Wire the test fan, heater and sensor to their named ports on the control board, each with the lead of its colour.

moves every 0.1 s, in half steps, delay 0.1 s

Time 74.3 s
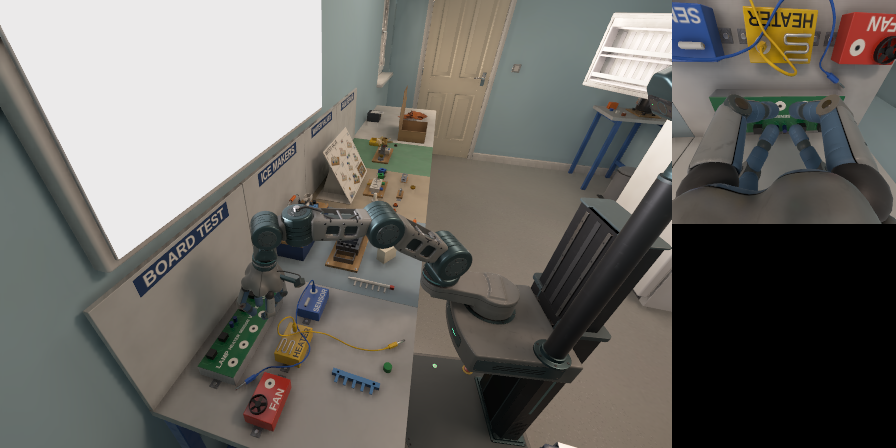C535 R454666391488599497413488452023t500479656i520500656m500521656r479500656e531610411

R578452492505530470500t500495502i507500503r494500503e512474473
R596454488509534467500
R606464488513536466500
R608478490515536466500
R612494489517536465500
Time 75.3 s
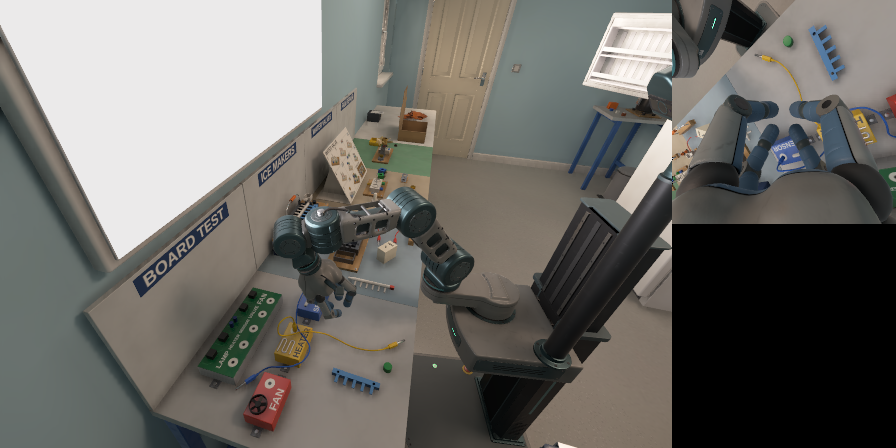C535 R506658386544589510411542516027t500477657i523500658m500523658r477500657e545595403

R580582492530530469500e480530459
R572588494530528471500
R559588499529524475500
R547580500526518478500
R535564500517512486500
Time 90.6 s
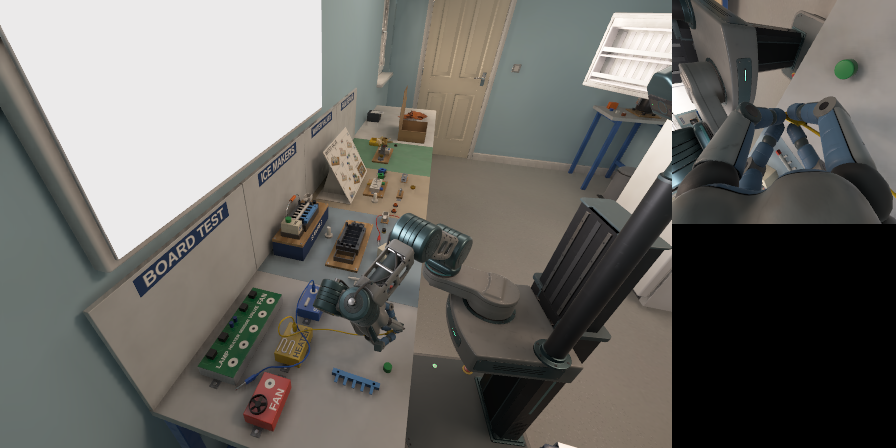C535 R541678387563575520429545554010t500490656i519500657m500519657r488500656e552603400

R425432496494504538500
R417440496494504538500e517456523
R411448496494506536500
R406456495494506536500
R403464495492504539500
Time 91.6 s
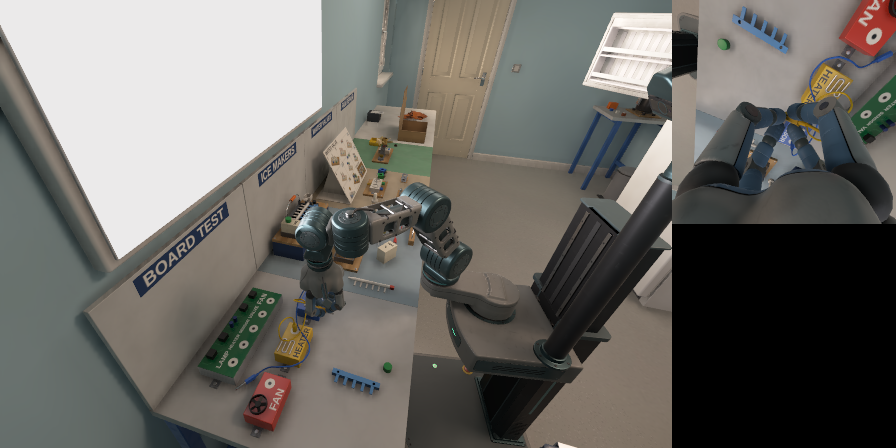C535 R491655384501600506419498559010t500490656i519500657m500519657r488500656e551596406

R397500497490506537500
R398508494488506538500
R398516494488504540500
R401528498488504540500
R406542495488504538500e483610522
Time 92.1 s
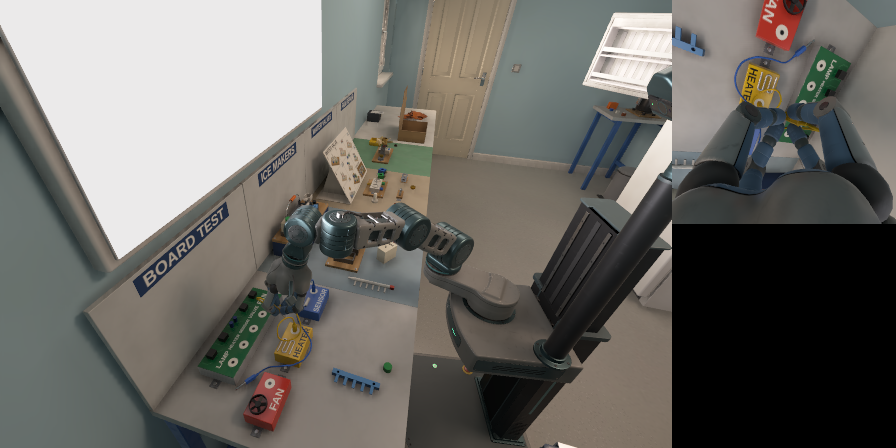C535 R462656383467595497427477564010t500490656i519500657m500519657r488500656e543616408

R419558496488504536500
R436566498488504536500e513594538
R457570500491502531500e528562543
R477564499491500523500e532540540
R491554498493500516500e527526527
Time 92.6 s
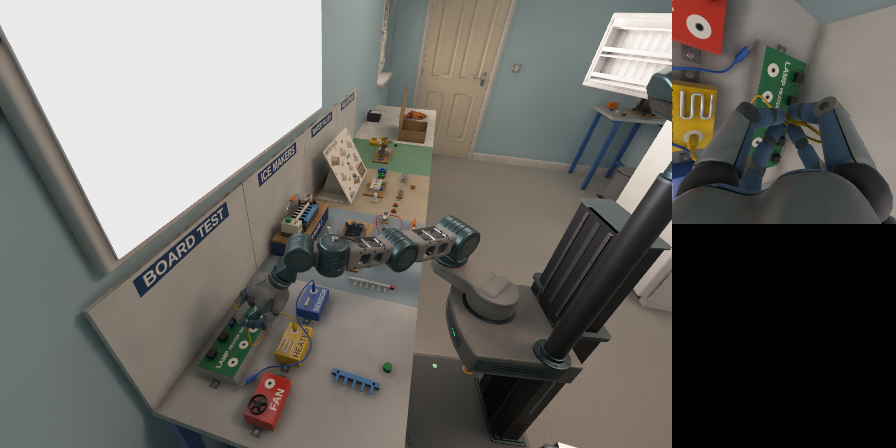C535 R444671382441580491438463570010t500490656i519500657m500519657r488500656e545635417

R498548498496500509500e518516516
R500538498e510510510
R500528502
R500518502
Rt500508497i487500494m500487494r512500494
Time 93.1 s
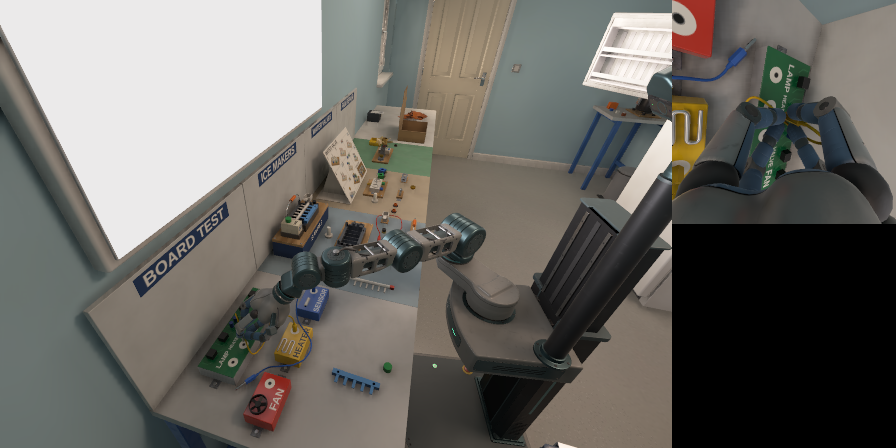C535 R443680381437577489441461571010t500490656i519500657m500519657r488500656e548638419

Rt500522486i467500479m500467479r532500477
Rt500532474i453500460m500454460r545500457
Rt500532473i453500457m500453457r546500454
Rt500531475i455500458m500456459r546500455
Ri457500460m500458460
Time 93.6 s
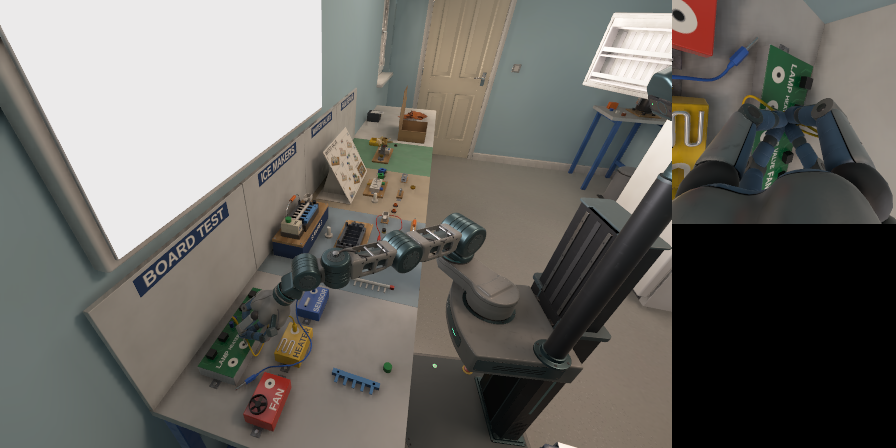C535 R443681381437577489441461571000t500495654i514500655m500513655r490500655e548638419

Rt500528478i459500464m500460464r544500459
Rt500524482i465500471m500465471r538500467
Rt500519487i471500479m500471479r532500475
Rt500513491i478500486m500478486r524500483
Rt500508495i486500492m500486492r516500490
Rt500502499i495500497m500495497r507500496
Rt500498501i502500501m500501501r500500499
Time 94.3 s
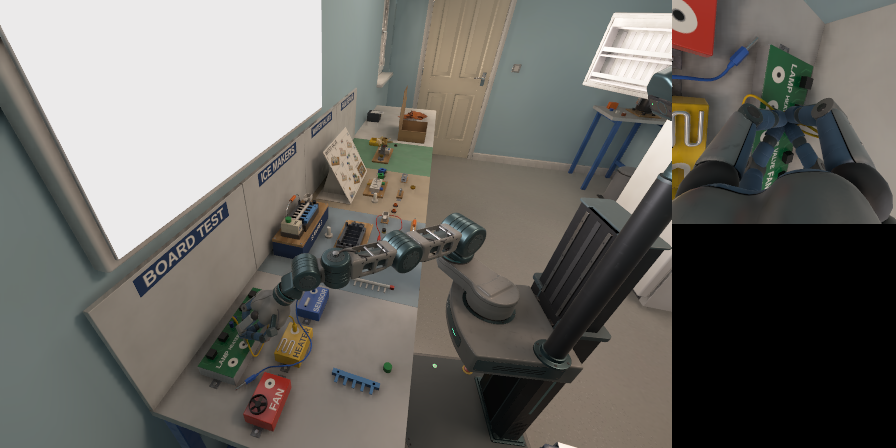C535 R443681381437577489441461571001t500493655i515500655m500514655r489500656e548638419

Rt500498501r500500499
Rt500500501m500501500r502500499
Rt500515491i478500487m500480487r525500485
Rt500528480i462500470m500463470r542500466
Rt500499502i501500503m500502504r499500502
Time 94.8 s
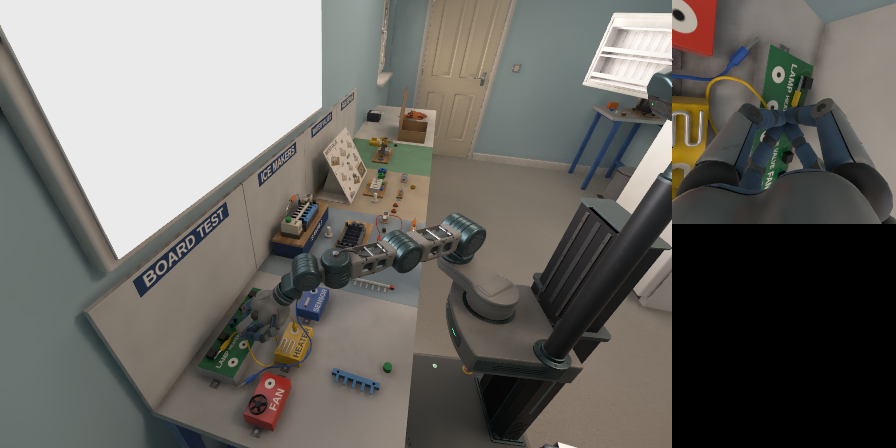C535 R443681381437577489441461571000t500494655i511500654m500508652r489500655e548638419

Rr499500502
Rt500500502m500504505r500500502
R498500500t500493500i504500501m500507502r494500500
R493500504500492500500t500485499i509500500m500511500r489500499
R488500509498486500500m500510500r490500499
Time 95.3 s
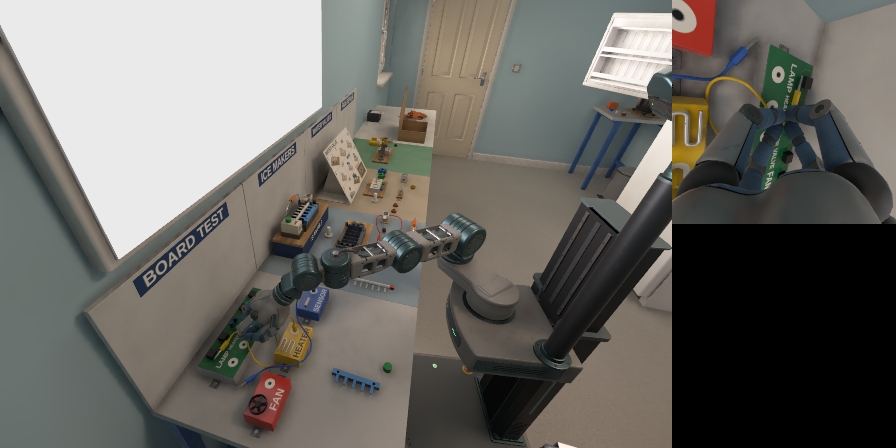C535 R442681381437577488440461570008t500488658i516500658m500515658r484500658e548638419

R485500514498482500500t500491500r494500500
R484498512498480500500i502500500
R484498512498482500500
R486500511498484500500
R492500508498488500500e492486518
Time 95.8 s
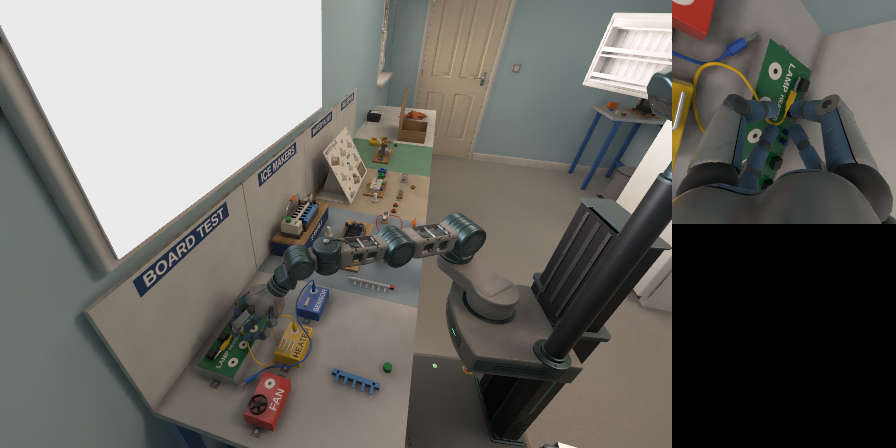C535 R438681385440576477429462559028t500476657i523500658m500523658r476500658e544639427

hold
hold
hold
hold
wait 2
R482496502496498499500
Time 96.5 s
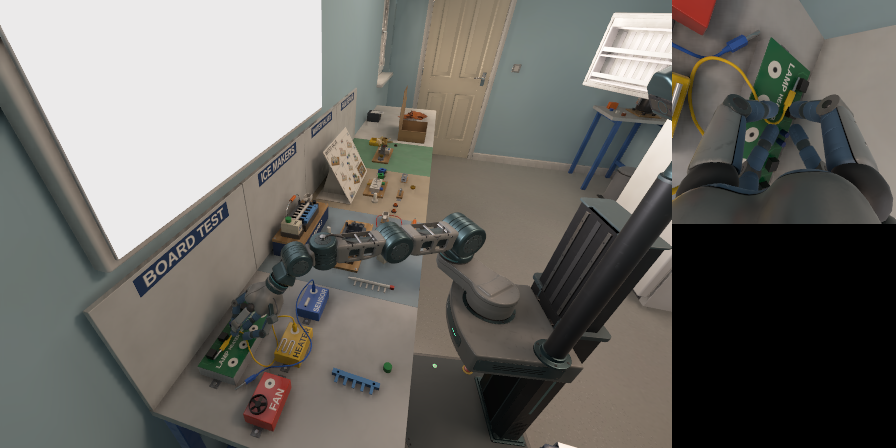C535 R438681385440576475428462558028t500476657i523500658m500523658r476500658e543637428

R464496504493496497500
R460506503493496497500
R469516501493496497500
R482522502494498499500
R493524504496498499500
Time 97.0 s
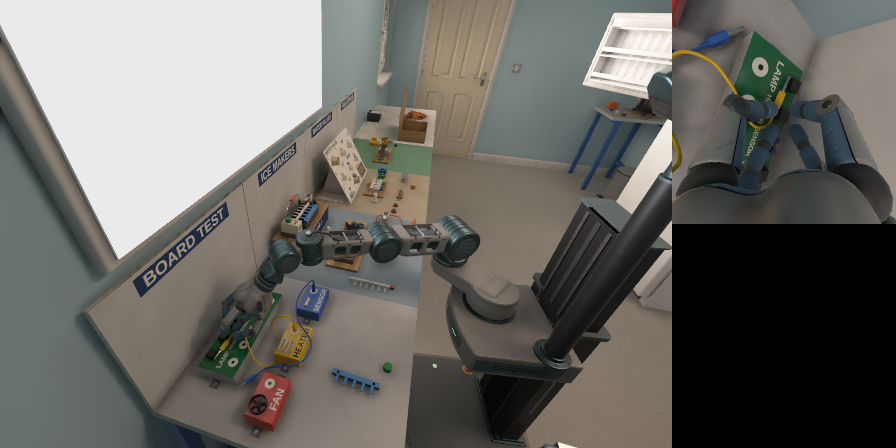C535 R430684385443576469425467558028t500476657i523500658m500523658r476500658e535638429

R498520500
R500516500
R505510497500502500500
R512504497500504500500
R515502495500506500500
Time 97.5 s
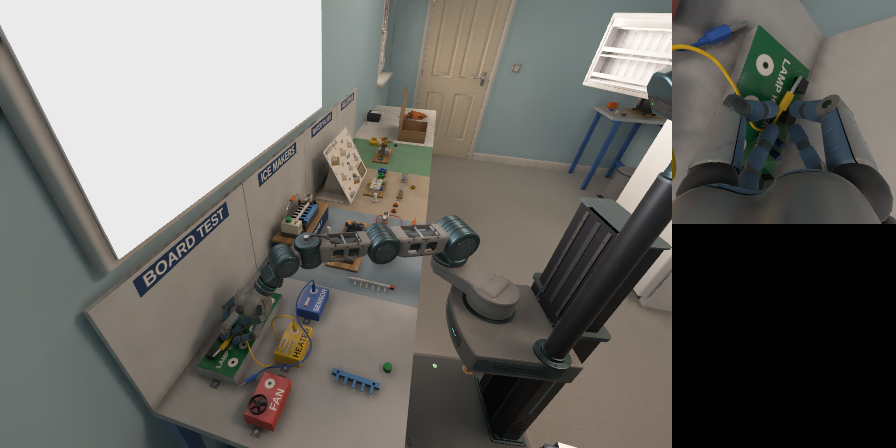C535 R430687385443576468425468558028t500476657i523500658m500523658r477500657e536639429

R519502494500508500500r499500500
R523500491500510500500
R524500490500510500500e527506492
R524500488500510500500r498500501
R524500488500508500500r498500501
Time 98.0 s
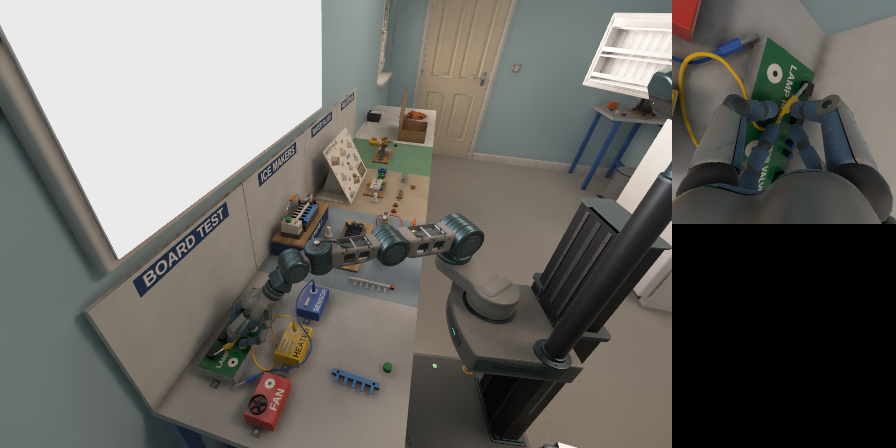C535 R436687383440576473430468564028t500476657i523500658m500523658r478500657e541640428

R520500489500506500500
R515500493500506500500r497500501
R507496496
R503490497
R500482500
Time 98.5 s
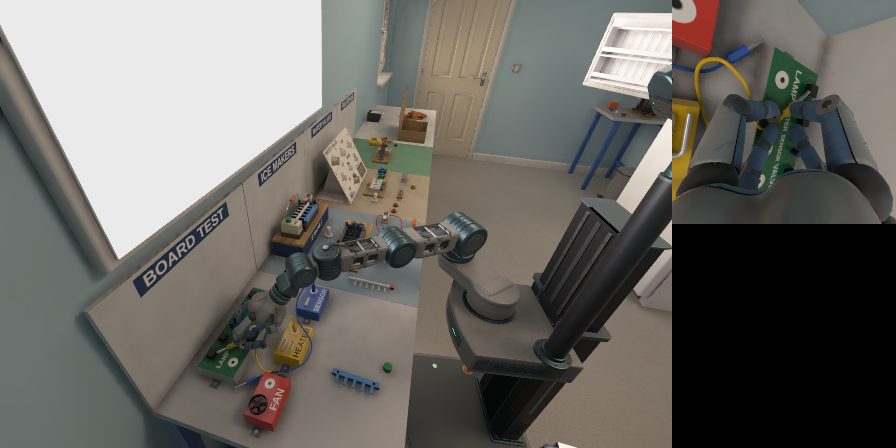C535 R440686381439576476433468567028t500476657i523500658m500523658r475500658e545639426

R500476500r501500500
R500470500
R500470500
R500480500
hold
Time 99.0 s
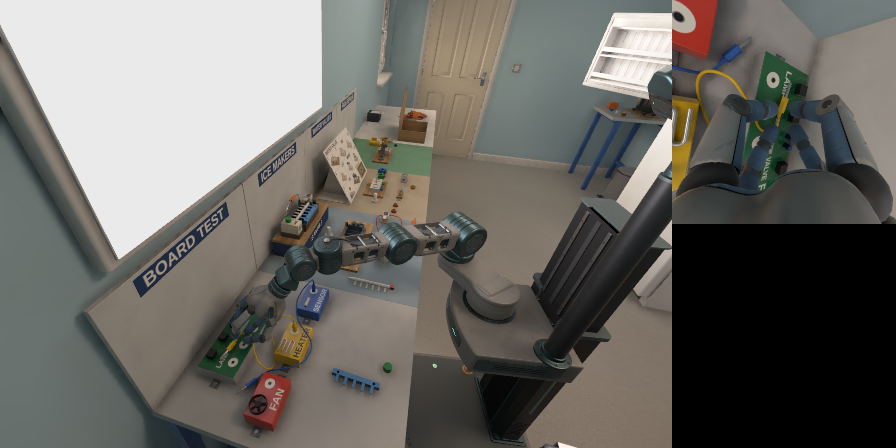C535 R440680381439575476433468567028t500476657i523500658m500523658r476500658e545636426

hold
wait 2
R500490500
R500480500504494501500
R500482500516478507500
R498490502527462510500
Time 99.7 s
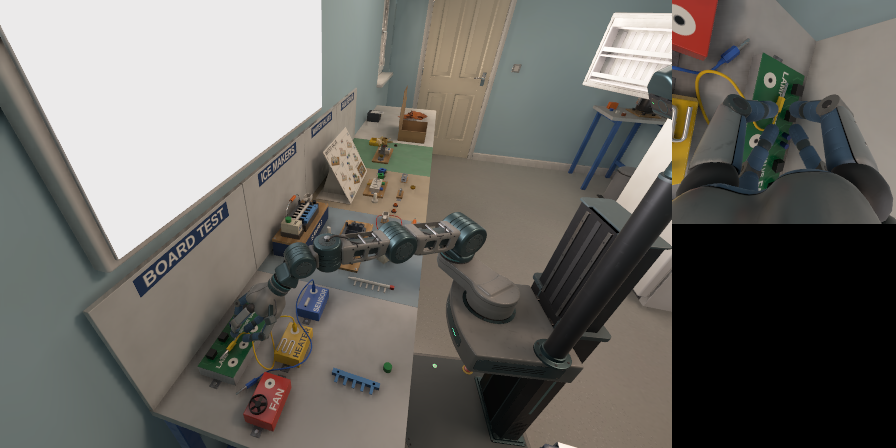C535 R440677381439576476432467566028t500476657i523500658m500523658r476500658e545635426

R498490502532456513500e495502505
R500490500532454515500
R500490500532454515500
R498490502530454516500
R498492502530454516500
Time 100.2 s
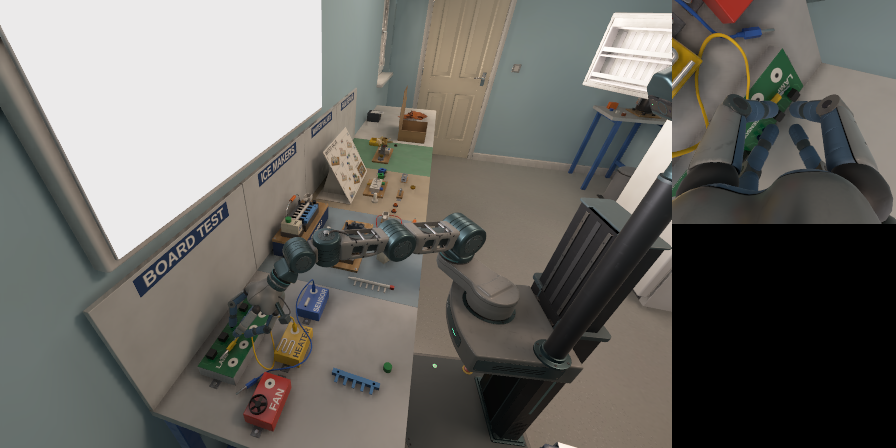C535 R439674381440575472420443518028t500476657i523500658m500523658r476500658e544634427

R500492502532454515500
R500490500532454515500
R500492500530454516500e494506508
R498492502530454516500
R498492502531454518500
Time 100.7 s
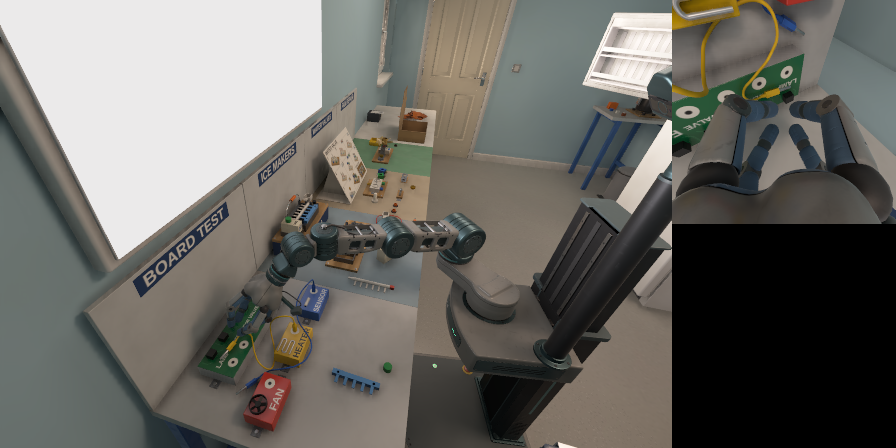C535 R439672382442575469433434467028t500476657i523500658m500523658r476500658e543634429

R498490500529454518500
R498490502529454518500
R498492502531454520500
R499492504531454520500e497486507
R498492502529454520500
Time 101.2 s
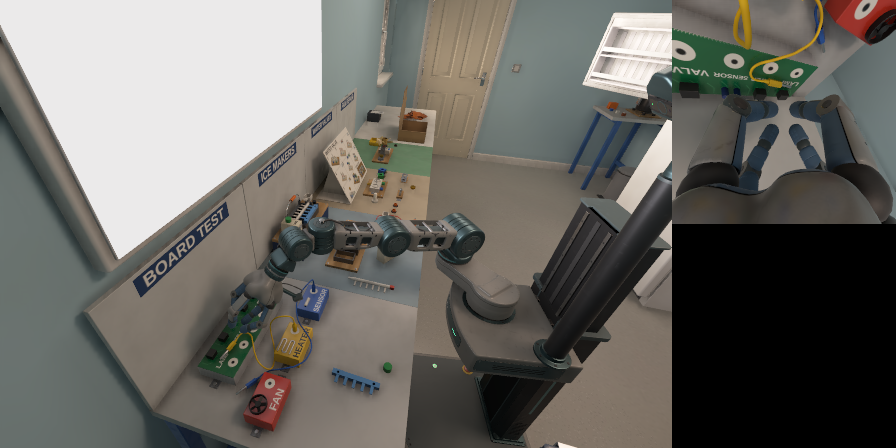C535 R439670382443574465468441426028t500476657i523500658m500523658r476500658e542633431

R497492505529454520500
R497496505529456520500
R495502507529456520500
R497506505528454522500
R497508505528454522500e498496511
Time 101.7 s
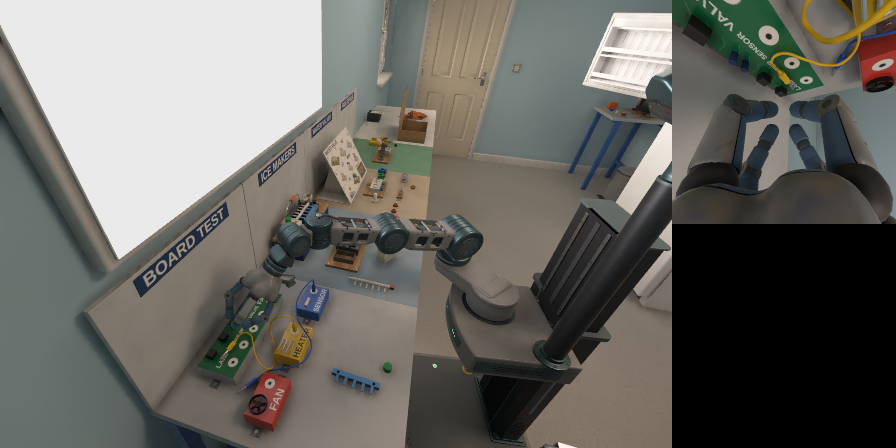C535 R438669383445574462509460409028t500476657i523500658m500523658r476500658e540633433

R499508504528456522500e498498509
R498506502528456522500
R498510502528456524500
R498510502528454524500e494510508
R500508502528456524500e499498506
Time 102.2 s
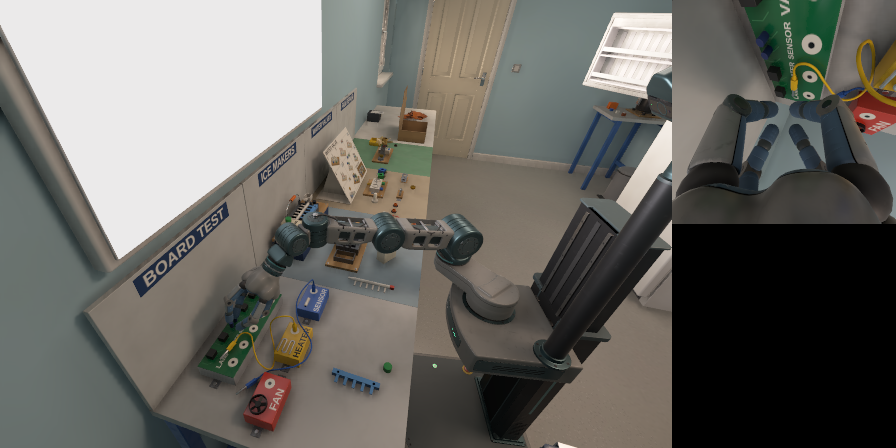C535 R438671384446573457556494418028t500476657i523500658m500523658r476500658e538635436

R500508500528456524500
R500508500528456524500
R498510502528456524500e495506505
R498510502527456527500e497498507
R500510502527456527500e497504507
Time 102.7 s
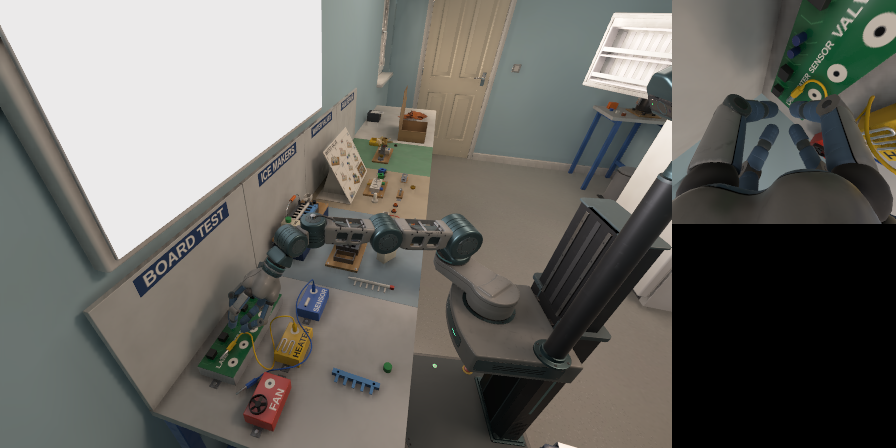C535 R437674384448572454582528450028t500476657i523500658m500523658r476500658e538635437

R500510502524458525500e494516508
R498510500521464522500
R498516500513478513500
R500520500e504502501
R500514500
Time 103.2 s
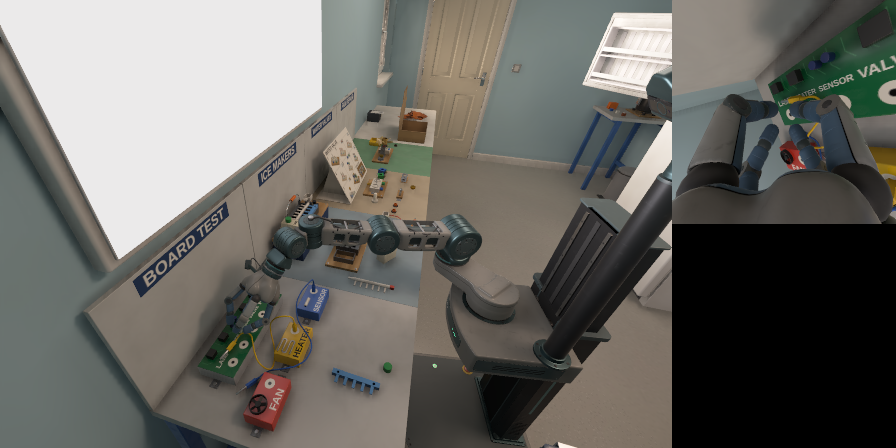C535 R437676384449571452585549482028t500476657i523500658m500523658r476500658e536638438

hold
hold
hold
hold
R488510491
R476522483500498502500
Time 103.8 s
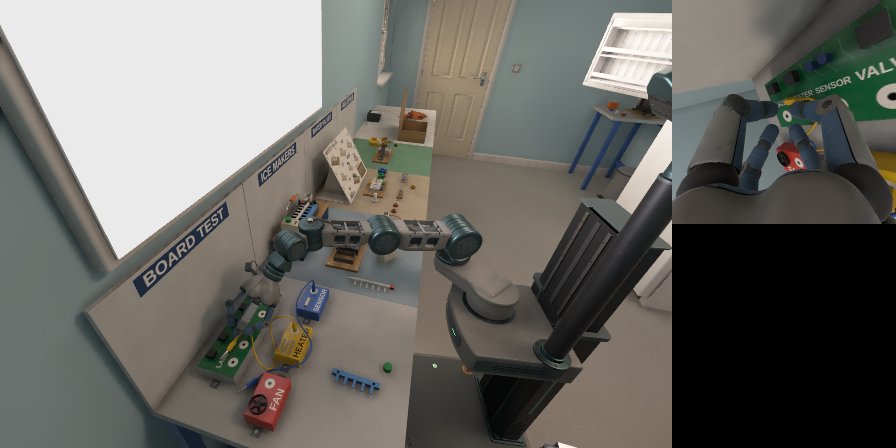C535 R436679384449571451585550482028t500476657i523500658m500523658r476500658e536638438

R472530478
R476528483
R483524487
R488522491
R490518492500500500500
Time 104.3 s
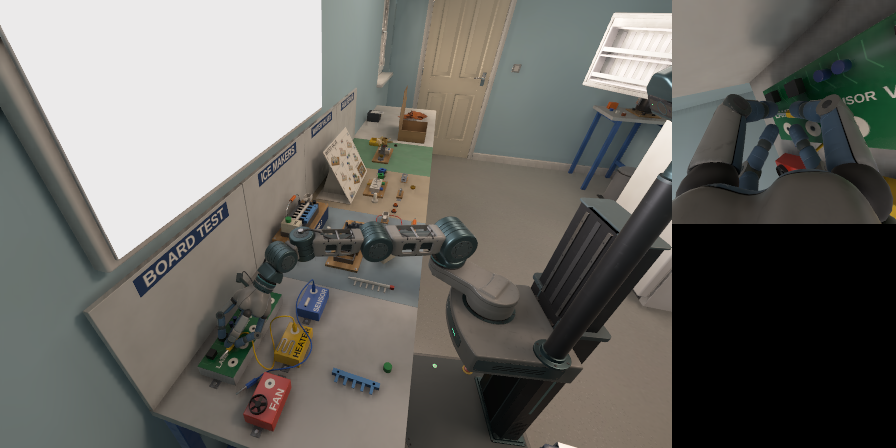C535 R431686379449571451585550484028t500476657i523500658m500523658r476500658e531642433

R492514494
R495508497
hold
hold
hold
R500504500t500504500i495500500m500496500r506500500
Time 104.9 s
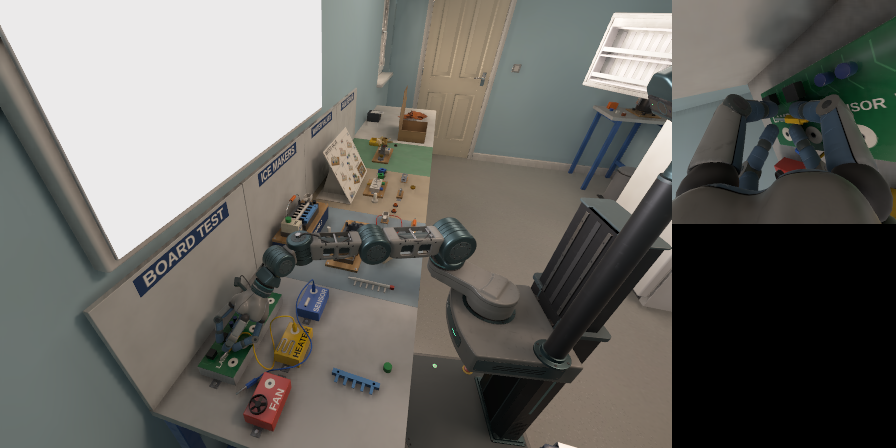C535 R430688379449571451585550484028t500476657i523500657m500523657r476500658e530643432

R500506500m500495500
R500508500t500505500
R500508500t500505500i495500500m500496500r506500500
Rt500505500i495500500m500495500r506500500
Rt500505500i494500500m500495500r506500500
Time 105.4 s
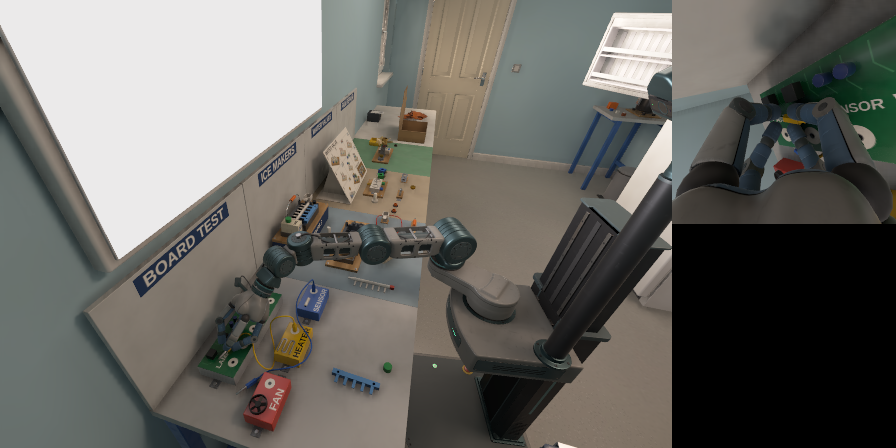C535 R430688379449571451585550484017t500483657i519500658m500519658r484500658e530643432

Rt500505500i493500499m500494499r506500499
Rt500505500i492500499m500493499r506500500
Rt500505500i491500498m500492499r506500500
Rt500505500i490500498
Rt500506500i489500498m500490498r505500499
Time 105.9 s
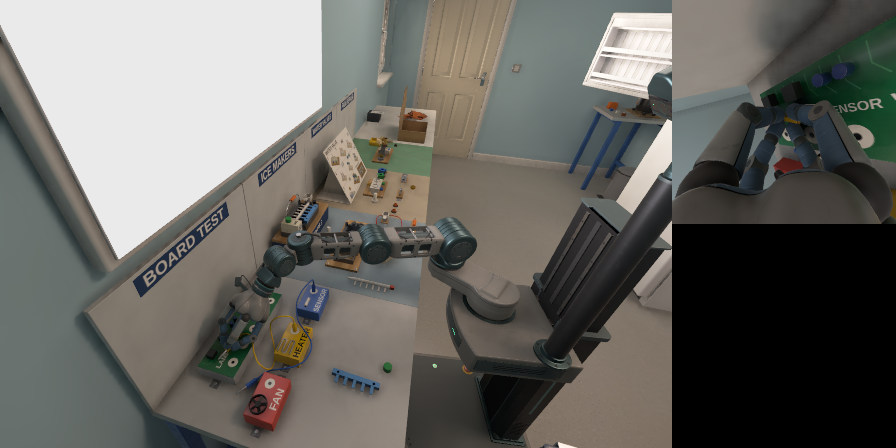C535 R430688379449571451585550484010t500489659i517500660m500518660r490500659e530643433

Rt500506499i488500497m500489497
R497508497m500488497
R497506497t500507497i487500494m500489495r508500496
Rt500507496m500488494
R499502496t500506497
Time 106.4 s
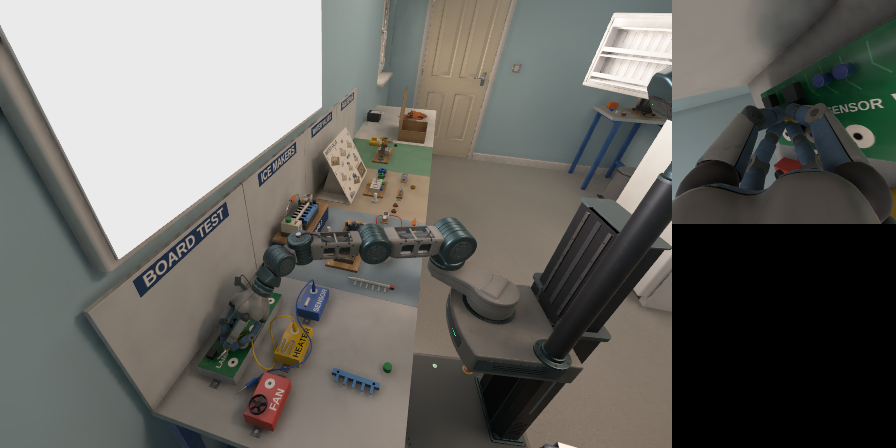C535 R430688379449571451585550484008t500490660i516500661m500517661r490500660e530643433

R500498498t500506496i486500493m500487494
R500494498r508500495
R500490500r509500495
R500480500
R500470500r508500496
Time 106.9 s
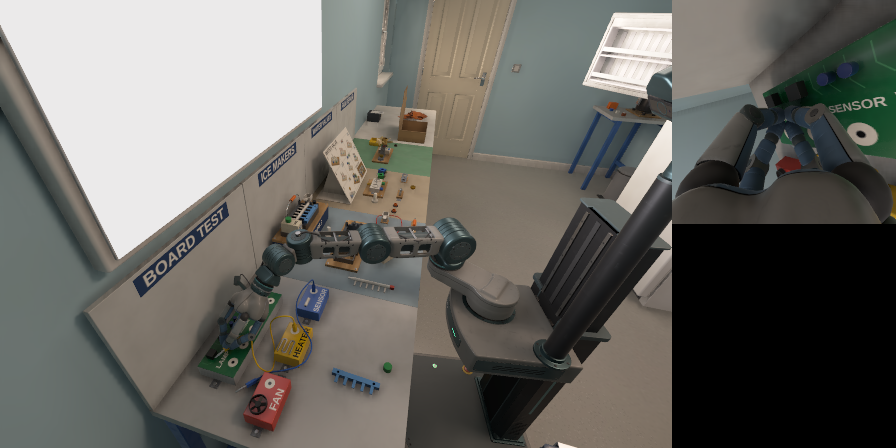C535 R430685379449571451585550484005t500490659i513500660m500515660r490500659e530641432

R500466500t500506497
R500478500t500505497
R502492500r507500496
R500498498
Rt500505497
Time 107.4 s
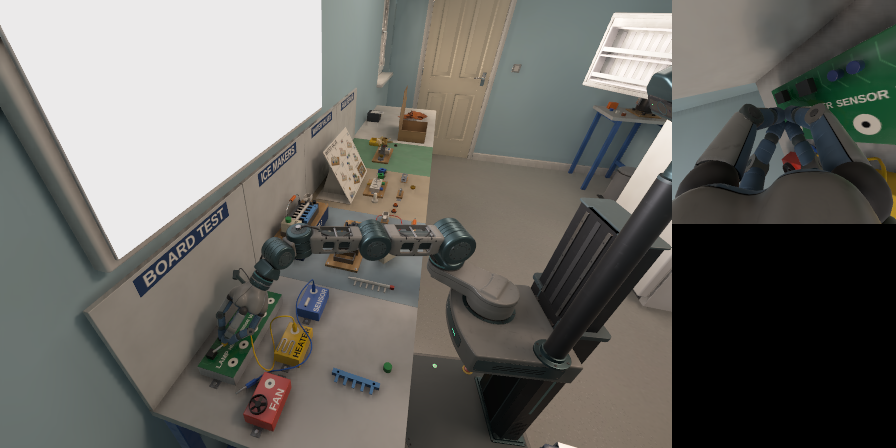C535 R430681379449571451585550484006t500490658i513500660m500515660r490500659e529639432

hold
Rt500504497r506500496
R502494500495506497500
R500488500490512492500
R500486500484520485500t500504498i489500495
R500488500481524482500
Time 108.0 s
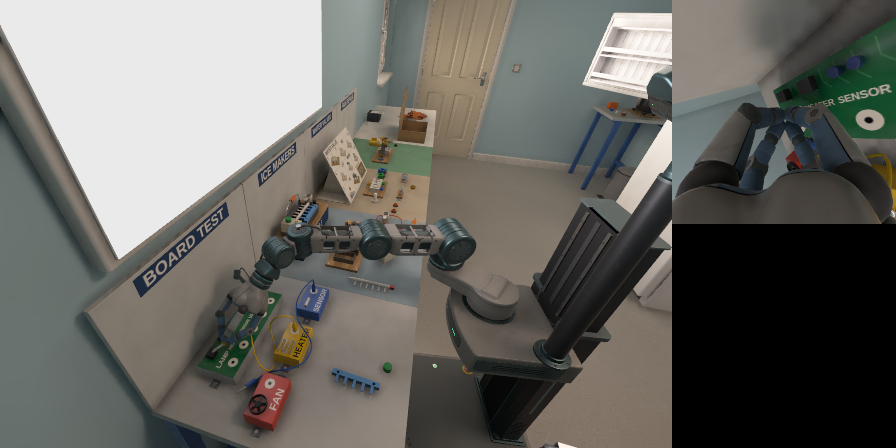C535 R430679379449570451586546476006t500489658i513500660m500515660r490500658e529637432

R502490500481526482500t500503498r505500497
R500490502481526482500
R500490502479526480500
R500488500479526480500
R502490502480526482500
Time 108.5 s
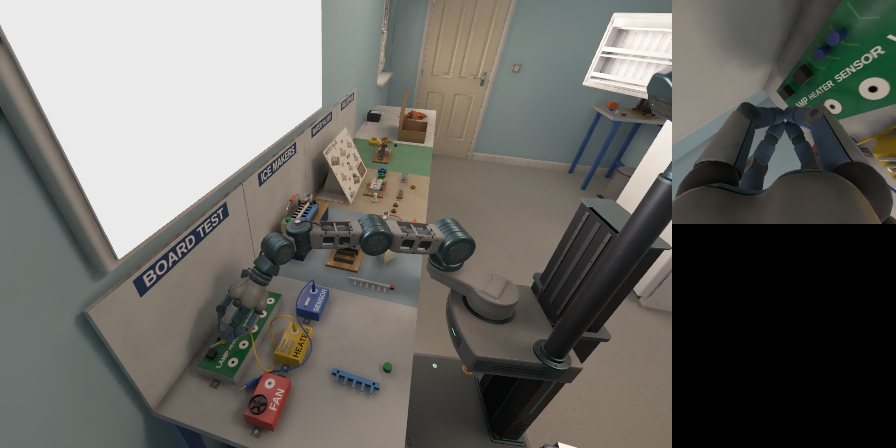C535 R430677379449570450584526451006t500489657i513500660m500515660r490500658e529633432

R502490500481526482500
R502490502481526482500
R502490500481524480500
R502488502479524480500
R502492502479526480500
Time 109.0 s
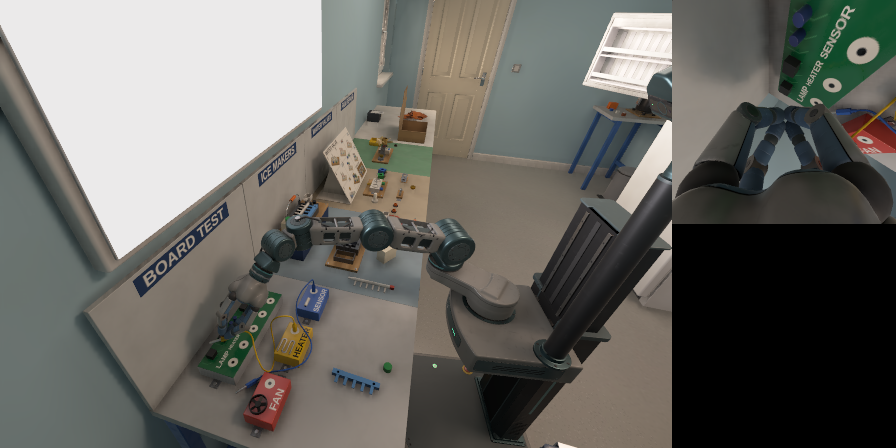C535 R430673379450570449570498428006t500489657i513500660m500515660r490500658e530628433

R505490503481526482500e505492503
R505490503481526482500
R504490501481526482500
R504492501479524480500
R507492503479524480500
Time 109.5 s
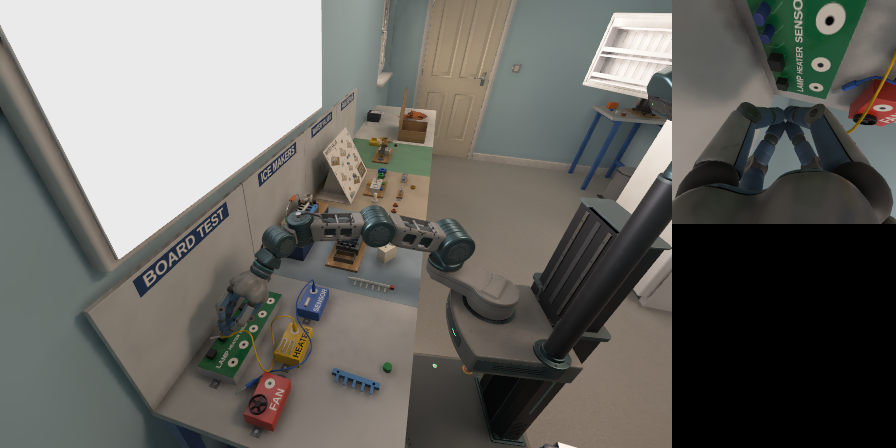C535 R431671379450570449547473416006t500489657i513500660m500515660r490500658e531625433

R507494505481526480500
R509494504481526480500
R509492502481524482500
R507496505481524482500
R509496504481526480500
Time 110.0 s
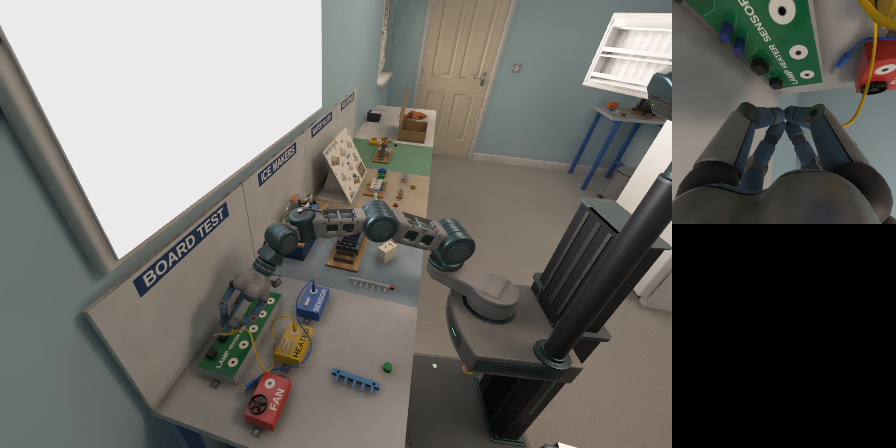C535 R433670380450569448523453415006t500489657i513500660m500515660r490500658e533622434

R509496504479526480500
R509498504479526480500
R509498504481524480500
R511498504481524480500
R509498504481524480500
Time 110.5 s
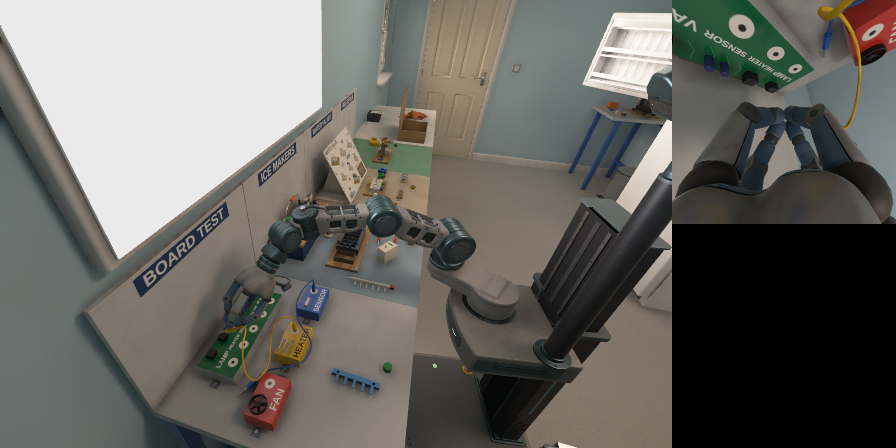C535 R436669381450569447490435425006t500489657i513500660m500515660r490500658e535618436

R510500506481526480500
R509502504481526480500
R509502504481524480500e508498506
R509502504481524480500
R509504504481524480500
